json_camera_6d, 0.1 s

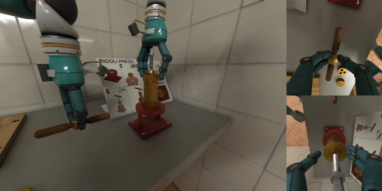R 30 -75 325, -2 95 31, -61 -26 75, 66, tips 0 -42 145, 12 41 146, -12 41 147. L -157 62 235, 0 95 30, 69 22 -69, 14, tips 0 15 145, 12 -15 147, -12 -18 146. Base. Head 0 17. Camera 228, 0 -96 -30
{"right": {"position": [0.030, -0.075, 0.325], "rotation": [-0.795, 0.168, -0.583, -0.606, -0.257, 0.753], "gripper": 0.066, "thumb": [0.000, -0.042, 0.145], "index": [0.012, 0.041, 0.146], "middle": [-0.012, 0.041, 0.147]}, "left": {"position": [-0.157, 0.062, 0.235], "rotation": [0.724, -0.208, 0.658, 0.690, 0.218, -0.690], "gripper": 0.014, "thumb": [0.000, 0.015, 0.145], "index": [0.012, -0.015, 0.147], "middle": [-0.012, -0.018, 0.146]}, "base": [0.000, 0.000, 0.000], "head": [0.000, 0.301]}

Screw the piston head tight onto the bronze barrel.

{"right": {"position": [0.030, -0.075, 0.325], "rotation": [-0.393, 0.267, -0.880, -0.919, -0.143, 0.367], "gripper": 0.067, "thumb": [0.000, -0.043, 0.145], "index": [0.012, 0.041, 0.146], "middle": [-0.012, 0.042, 0.147]}, "left": {"position": [-0.157, 0.062, 0.235], "rotation": [0.724, -0.208, 0.658, 0.690, 0.218, -0.690], "gripper": 0.000, "thumb": [0.000, 0.005, 0.141], "index": [0.012, -0.010, 0.145], "middle": [-0.012, -0.007, 0.142]}, "base": [0.000, 0.000, 0.000], "head": [0.001, 0.301]}
